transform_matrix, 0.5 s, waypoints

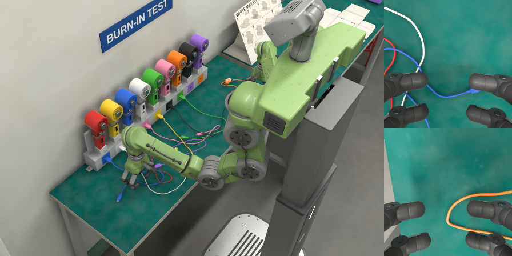R 364 -474 45, 0 3 -100, 100 -1 0, 39, tips 18 -29 131, 18 26 130, -18 26 131, -18 -26 130. L 427 338 110, 0 0 -100, 0 100 0, 38, tips 18 27 131, 18 -27 131, -18 -27 130, -18 27 130. Base. Camera -345 1065 1531, 40 -55 -73, -79 -61 3
right matrix: 0.006 1.000 0.004 0.364 1.000 -0.006 0.030 -0.474 0.030 0.004 -1.000 0.045; gripper: 0.039; thumb: 0.018 -0.029 0.131; index: 0.018 0.026 0.130; middle: -0.018 0.026 0.131; ring: -0.018 -0.026 0.130
left matrix: -1.000 0.001 0.004 0.427 0.001 1.000 -0.001 0.338 -0.004 -0.001 -1.000 0.110; gripper: 0.038; thumb: 0.018 0.027 0.131; index: 0.018 -0.027 0.131; middle: -0.018 -0.027 0.130; ring: -0.018 0.027 0.130
base: 0.000 0.000 0.000

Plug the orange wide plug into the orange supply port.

right matrix: 0.007 1.000 0.003 0.364 1.000 -0.007 0.027 -0.474 0.027 0.003 -1.000 0.079; gripper: 0.038; thumb: 0.018 -0.027 0.131; index: 0.018 0.027 0.131; middle: -0.018 0.027 0.131; ring: -0.018 -0.028 0.131
left matrix: -1.000 0.009 0.015 0.427 0.009 1.000 -0.002 0.337 -0.015 -0.002 -1.000 0.110; thumb: 0.019 0.028 0.131; middle: -0.018 -0.028 0.130; ring: -0.018 0.028 0.130
